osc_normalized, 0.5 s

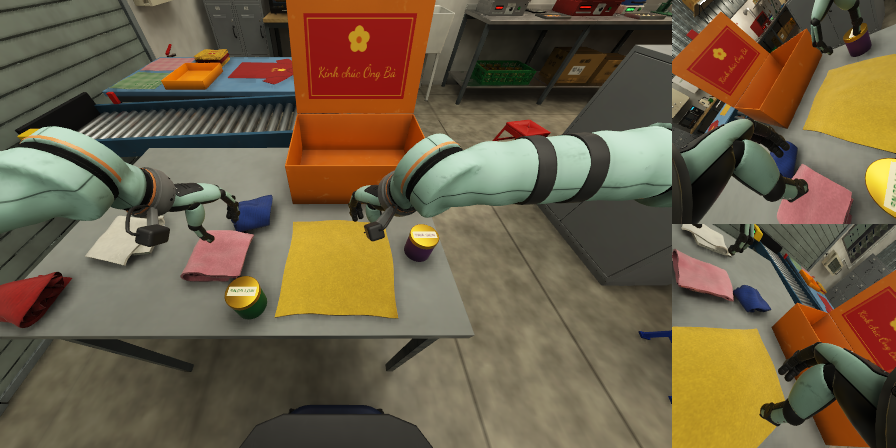R 490 -55 135, -2 -1 -100, 88 48 -2, 43, tips 12 12 104, 17 67 105, 3 67 105. L 471 210 156, 0 0 -100, -89 46 0, 43, tips 13 -12 104, 18 -67 105, 3 -67 105. Base. Head 0 36. Camera 212 1 474, 64 0 -77, 0 -100 0

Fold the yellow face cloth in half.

[-0.022, -0.159, -0.086, 0.013, -0.038, -0.286, -0.06, 0.000, 0.000, 0.000, 0.000, 0.000, 0.000, 0.000, 0.000, 0.000, 0.035, -0.285, -0.109, 0.000, -0.007, 0.268, -0.07, 0.000, 0.000, 0.000, 0.000, 0.000, 0.000, 0.000, 0.000, 0.000, 0.000, 0.000, 0.000, 0.000, 0.000]
